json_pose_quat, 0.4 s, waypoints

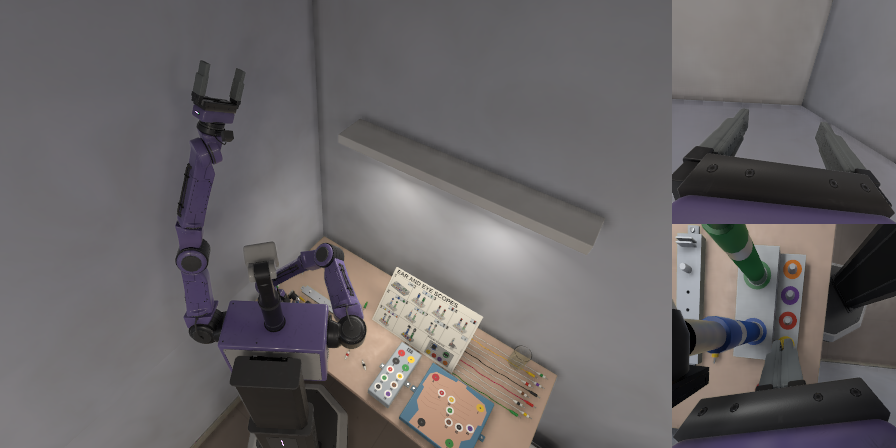R 316 49 58, -12 -32 -94, -94 34 0, 3. L 341 88 1160, 36 -32 87, 69 -54 -48, 94. Base. Camera -543 -236 1577, 68 4 -73, 5 -100 -1
{"right": {"position": [0.316, 0.049, 0.058], "rotation": [0.143, 0.564, -0.807, 0.101], "gripper": 0.003}, "left": {"position": [0.341, 0.088, 1.160], "rotation": [0.420, -0.097, 0.231, -0.872], "gripper": 0.094}, "base": [0.000, 0.000, 0.000]}

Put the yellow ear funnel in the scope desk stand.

{"right": {"position": [0.316, 0.049, 0.051], "rotation": [0.139, 0.564, -0.808, 0.099], "gripper": 0.005}, "left": {"position": [0.341, 0.089, 1.160]}}
